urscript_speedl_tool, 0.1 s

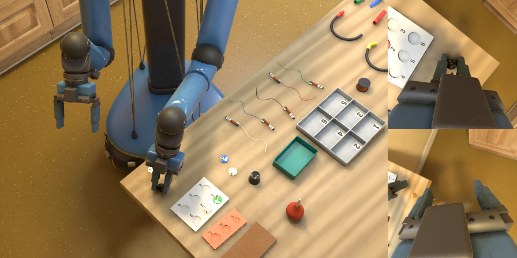R -305 1218 779, -3 77 -64, -97 12 19, 94. L -72 1333 647, -15 89 -43, -94 0 33, 25. Camera 2156, 1 85 53, 100 -2 0

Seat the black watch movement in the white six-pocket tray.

speedl(in_tool([0.000, 0.000, 0.000, 0.00, 0.00, 0.00]), a=5) # right
rq_move(0) # right
speedl(in_tool([0.073, -0.121, -0.039, 0.08, -0.08, -0.14]), a=5) # left
rq_move(201) # left
